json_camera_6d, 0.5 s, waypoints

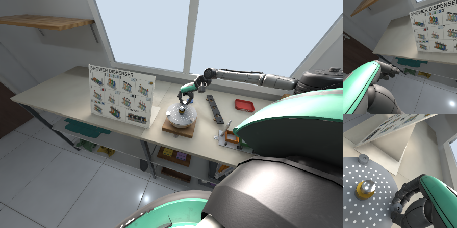R 81 -71 684, -1 69 73, -92 -29 26, 12, tips 16 32 124, 24 58 125, 6 61 125, -10 43 56, -22 42 51. L -363 17 202, -2 69 73, 53 62 -58, 96, tips 15 12 123, 21 -106 124, 4 -106 125, -13 -107 122, -28 -104 102. Base. Head -32 45. Camera 556, 2 -69 -72
{"right": {"position": [0.081, -0.071, 0.684], "rotation": [-0.386, 0.669, -0.635, -0.923, -0.287, 0.257], "gripper": 0.012, "thumb": [0.016, 0.032, 0.124], "index": [0.024, 0.058, 0.125], "middle": [0.006, 0.061, 0.125], "ring": [-0.010, 0.043, 0.056], "little": [-0.022, 0.042, 0.051]}, "left": {"position": [-0.363, 0.017, 0.202], "rotation": [0.849, -0.374, 0.374, 0.528, 0.621, -0.579], "gripper": 0.096, "thumb": [0.015, 0.012, 0.123], "index": [0.021, -0.106, 0.124], "middle": [0.004, -0.106, 0.125], "ring": [-0.013, -0.107, 0.122], "little": [-0.028, -0.104, 0.102]}, "base": [0.000, 0.000, 0.000], "head": [-0.557, 0.785]}

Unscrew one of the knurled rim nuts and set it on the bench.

{"right": {"position": [0.083, -0.071, 0.686], "rotation": [0.590, 0.589, -0.551, -0.807, 0.427, -0.408], "gripper": 0.000, "thumb": [0.014, 0.046, 0.119], "index": [0.022, 0.048, 0.121], "middle": [0.006, 0.052, 0.121], "ring": [-0.010, 0.042, 0.056], "little": [-0.021, 0.041, 0.051]}, "left": {"position": [-0.362, 0.017, 0.203], "rotation": [0.849, -0.373, 0.374, 0.528, 0.621, -0.579], "gripper": 0.096, "thumb": [0.015, 0.012, 0.123], "index": [0.021, -0.106, 0.124], "middle": [0.004, -0.106, 0.125], "ring": [-0.013, -0.107, 0.122], "little": [-0.028, -0.104, 0.102]}, "base": [0.000, 0.000, 0.000], "head": [-0.557, 0.784]}
